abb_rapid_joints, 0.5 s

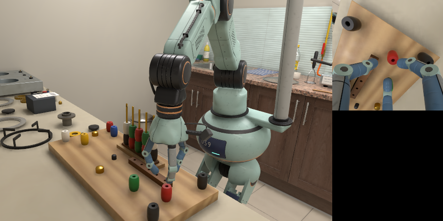R joints -22 35 82 -3 57 24, 520 213 104, -1 -1 -100, 100 0 -1, 41, tips 0 -29 147, 24 14 146, -25 14 146. Torso joints 279. Base. Camera 909 625 450, -64 -70 -31, -74 67 4
MoveAbsJ [-22.0,35.0,81.9,-3.4,56.8,23.6], vmax, fine, tool0;
g_MoveTo 41.2;
Set_thumb [0.0,-28.7,146.5];
Set_index [24.4,14.1,146.5];
Set_middle [-25.1,14.2,146.4];
Set_torso [279.2];
Set_base [0.0,0.0,0.0];

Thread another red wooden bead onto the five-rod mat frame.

MoveAbsJ [-22.5,36.9,80.6,-3.3,55.7,24.1], vmax, fine, tool0;
g_MoveTo 41.0;
Set_thumb [0.0,-29.6,146.0];
Set_index [24.3,13.8,146.4];
Set_middle [-25.6,14.6,145.9];
